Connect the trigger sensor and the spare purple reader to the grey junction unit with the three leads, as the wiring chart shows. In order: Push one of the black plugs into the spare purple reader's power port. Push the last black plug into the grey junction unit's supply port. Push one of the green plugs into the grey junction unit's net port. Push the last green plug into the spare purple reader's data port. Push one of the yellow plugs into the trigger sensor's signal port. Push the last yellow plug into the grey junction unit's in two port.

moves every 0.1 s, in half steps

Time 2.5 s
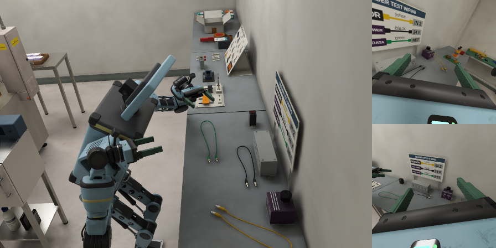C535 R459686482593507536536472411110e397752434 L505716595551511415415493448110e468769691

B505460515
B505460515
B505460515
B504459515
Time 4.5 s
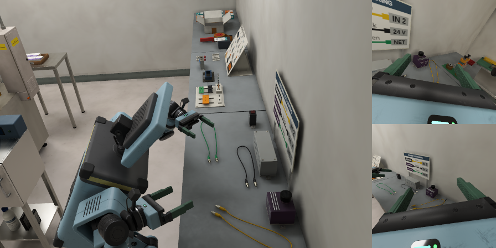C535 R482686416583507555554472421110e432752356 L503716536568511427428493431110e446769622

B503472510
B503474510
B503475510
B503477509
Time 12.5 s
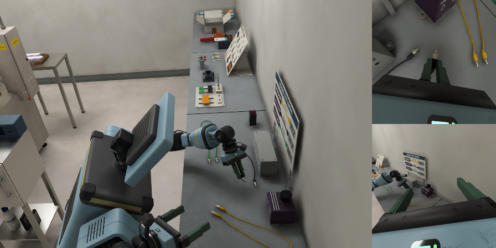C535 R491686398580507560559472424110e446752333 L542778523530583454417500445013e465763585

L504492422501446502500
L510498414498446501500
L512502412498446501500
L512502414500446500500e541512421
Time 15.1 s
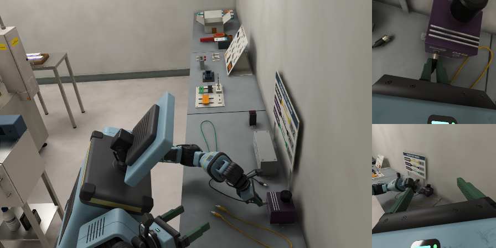C535 R491686398580507560559472424110e446752333 L558783489554584497494500400013e484758550

hold
hold
hold
L512504499
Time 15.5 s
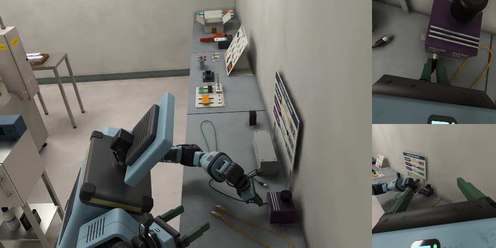C535 R491686398580507560559472424110e446752333 L558783489555584497494500400013e484758550

L518504497
L520504497
L522504498
L522504498
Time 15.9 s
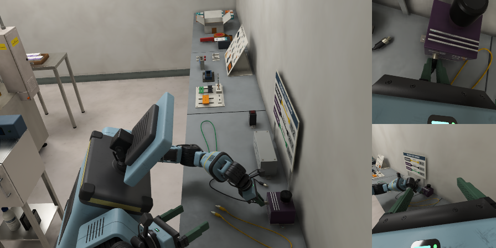C535 R491686398580507560559472424110e446752333 L560783489554584497494500400013e485758548

hold
hold
hold
L508504498
L504504499
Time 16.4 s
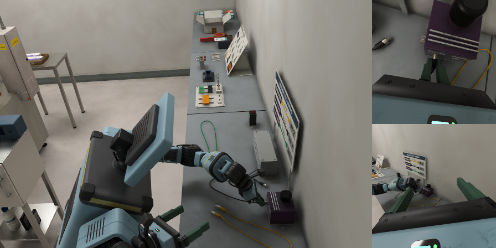C535 R491686398580507560559472424110e446752333 L560783489554584497494500400013e485758548

L499504498
L498504499
hold
hold
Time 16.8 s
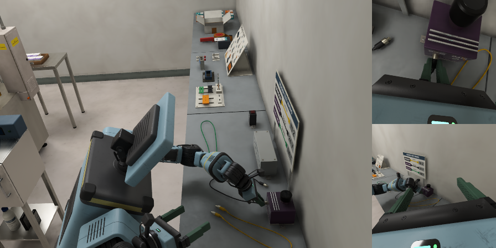C535 R492686398580507560559472424110e446752333 L560783489555583497494500400013e484758549

L498504499500502500519
hold
hold
hold
hold
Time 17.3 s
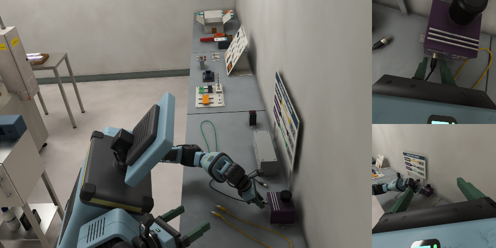C535 R492686397580507560559472424110e446752333 L559783488555583496493500400032e484758549

hold
L488480501
L476460504500498500500
L469438525
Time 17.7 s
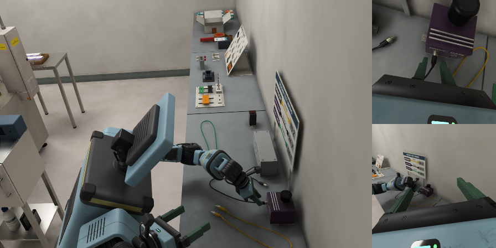C535 R492686397580507560559472424110e446752333 L556778489555583497494500400032e484757551

L470434550
L490458586
L511492611
L522510612499498502500
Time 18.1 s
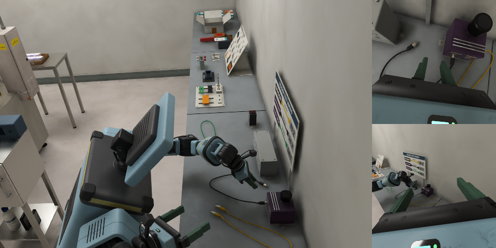C535 R492686398580507560559472424110e446752333 L555771509555583497495500400032e481755564

L523512600
L519510580
L515510562
L511506543
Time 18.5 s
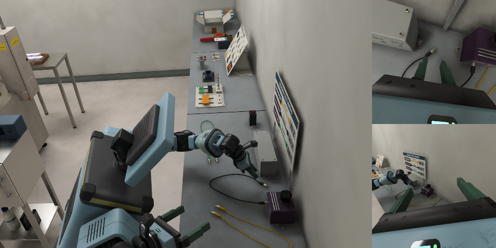C535 R492686397580507560559472424110e446752333 L559773525554584497495499400032e476755574

L507504525
L503502512
hold
hold
hold
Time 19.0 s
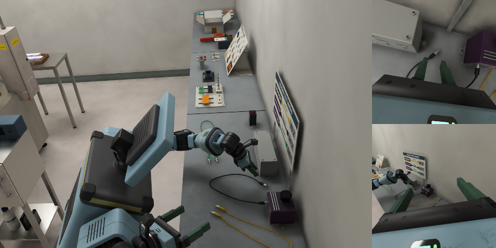C535 R492686397580507560559472424110e446752333 L560773527555584497495499400032e475755576

L510516499502500499519
L522536498502498499500
L535558499
L539568500500498500500
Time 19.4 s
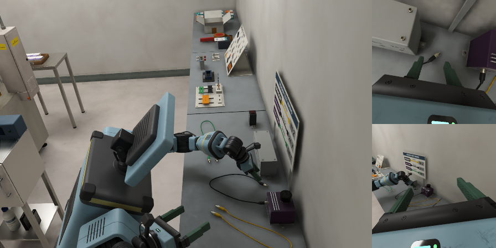C535 R492686397580507560559472424110e446752333 L564780527555584498496500400051e476757573

L529566500
L515554502499498498500
L506536500
L502522499
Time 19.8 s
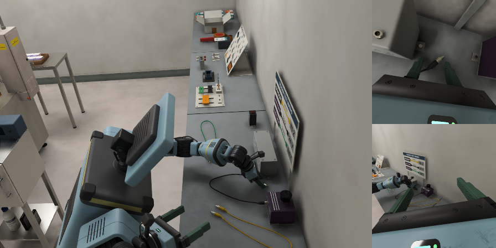C535 R492686398580507560559472424110e446752333 L568792527555584498497500400051e476762570

hold
hold
L500504500501500502460
L500504500501500502460
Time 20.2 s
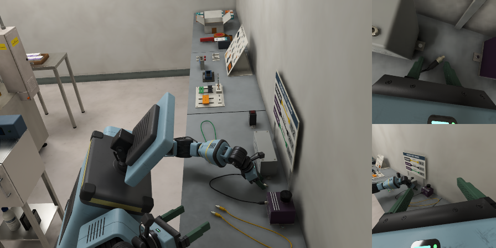C535 R491686398580507560559472424110e446752333 L568793527555583499498501400043e476762570

L499502496500502500460
L498502494498500501472
L499502498498500501500
hold
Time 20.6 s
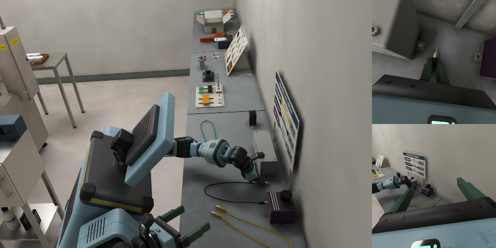C535 R492686397580507560559472424110e446752333 L568793527555584499497500400013e476762570

L500502500500500500500
hold
hold
L494488500
L484472500
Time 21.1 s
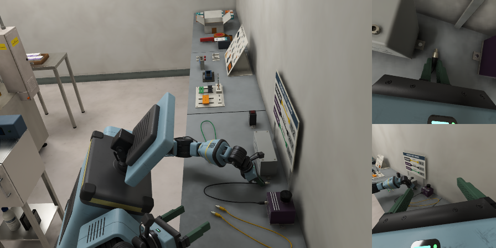C535 R492686398580507560559472424110e446752333 L567792527555583499497500400013e475762571

L457456501
L427452505500502500500
L410448514
L410446526
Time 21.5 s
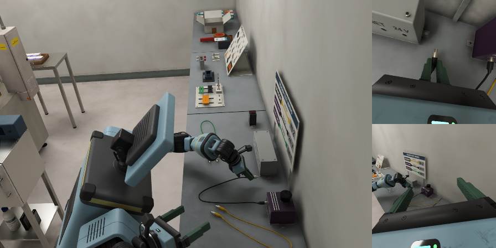C535 R492686398580507560559472424110e446752333 L552781529556583498496500400013e471761579

L439460558
L478480587501502502500
L510500591
L528514573
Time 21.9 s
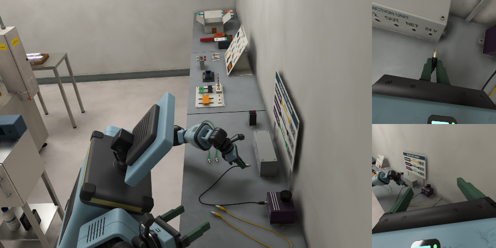C535 R491686398580507560559472424110e446752333 L548778545555584498495500400013e462758591

L536526542
L535530515
L529522500
L520510499499502498500
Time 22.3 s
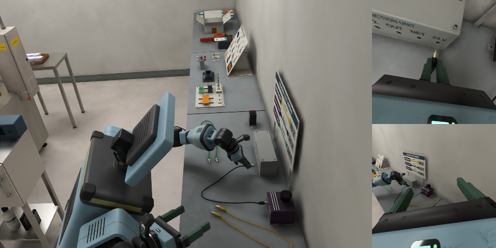C535 R492686397580507560559472424110e446752333 L555783548555584498495500400013e463759590

L510502499
hold
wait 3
L501498502
L503496503
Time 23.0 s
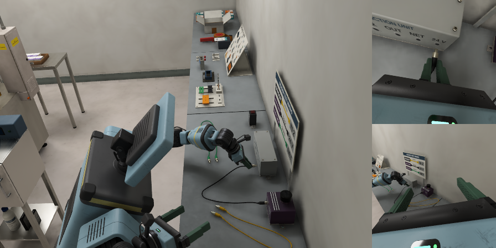C535 R492686398580507560559472424110e446752333 L556783548555583497494500400013e463760589

L509496502
L512500499
L514500498
L514500498
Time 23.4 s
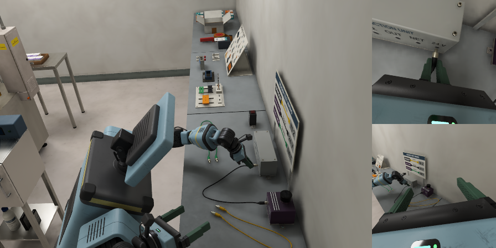C535 R492686397580507560559472424110e446752333 L558783549555583497494500400013e465759588

L515500500
L513500501
L513500501
hold
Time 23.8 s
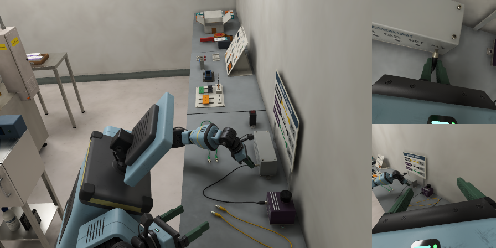C535 R491686398580507560559472424110e446752333 L559783549554584497494500400013e466759587

L512500499
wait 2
L506500500
L500500500
L500498500
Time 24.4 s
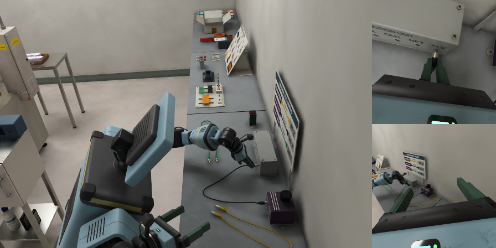C535 R492686397580507560559472424110e446752333 L559783549555584497495500400013e465759587

L502494499
L506494498
L510496499
L510498499
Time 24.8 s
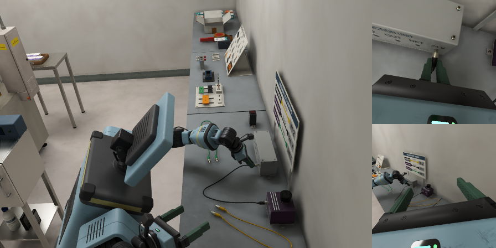C535 R491686398580507560559472424110e446752333 L559782549554584497494500400013e466758587

L510498499
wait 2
L506498500
L500500500
L500504500
L502508499
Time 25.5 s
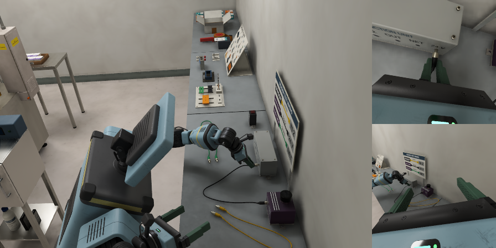C535 R492686397580507560559472424110e446752333 L559782548555583497495500400013e465759588

L506508500
L510506499
L510504499
hold
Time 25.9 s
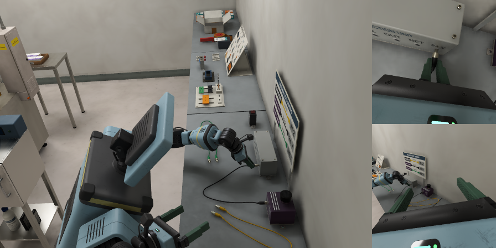C535 R491686398580507560559472424110e446752333 L559783548555584497495500400013e465759587

hold
L504504501
L500504500
L500506500
L500508500
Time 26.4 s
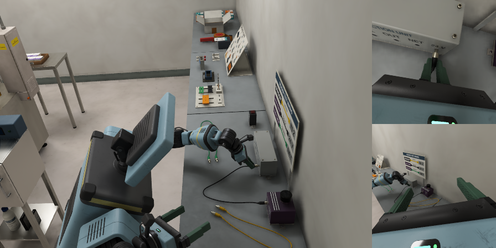C535 R492686397580507560559472424110e446752333 L559784548555583497494500400013e465759587

L504506501
L508504500
hold
L508504500
hold
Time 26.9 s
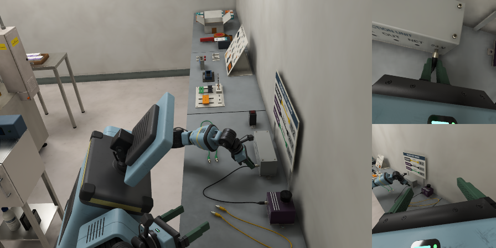C535 R491686397580507560559472424110e446752333 L559784548555583497494500400013e465759587

hold
L511504501
L516504500
L518504499
L516504500
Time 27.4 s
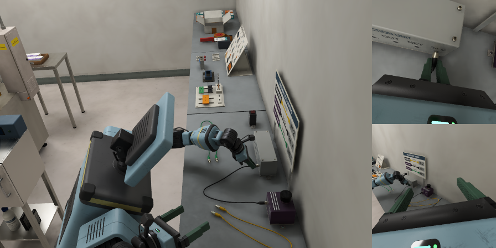C535 R491686397580507560559472424110e446752333 L561784548555584497495500400013e466759586

L518504499
L520504499
hold
L521504501
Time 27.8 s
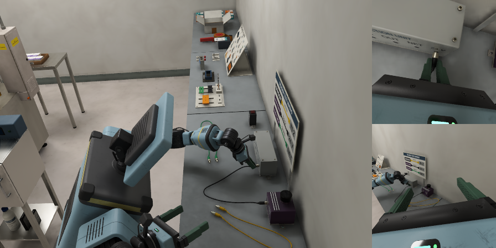C535 R491686398580507560559472424110e446752333 L561784548554584497495500400013e467759585

hold
hold
L523504500
L525504500
hold
